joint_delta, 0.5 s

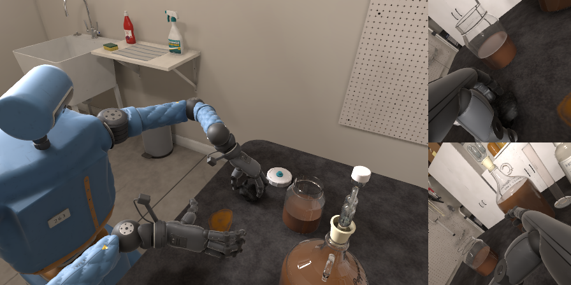R joints 103 22 -88 106 8 -45 164, 649 118 157, 21 96 -18, 98 -21 0, 96, tips 17 -37 106, 32 130 106, 6 131 107, -20 131 104. L joints 94 67 -67 114 57 -82 59, 618 358 36, 0 0 -100, -97 -25 0, 66, tips 17 -6 124, 27 -88 125, 6 -88 125, -13 -40 67. Torso joints 134. Camera 901 -296 722, -44 69 -57, 85 52 -2

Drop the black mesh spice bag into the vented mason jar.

Rt500500500i500500501m500500500r500500500 L500500500500500500500484t499492500i500509500m500510500r500500500
